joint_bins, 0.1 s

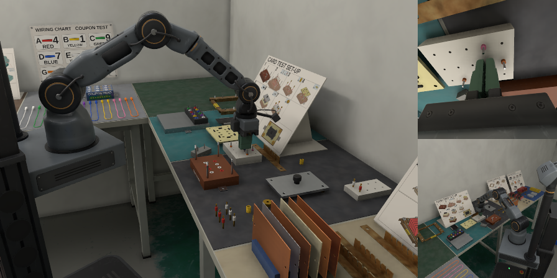R joints 34 52 79 0 49 -8, 514 -306 52, 0 0 -100, -45 -89 0, 2. Torso joints 523. Base. Camera -333 -1030 557, 63 67 -40, 73 -69 -1

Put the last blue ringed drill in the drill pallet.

126 121 131 128 133 130 0 128 128 128 128
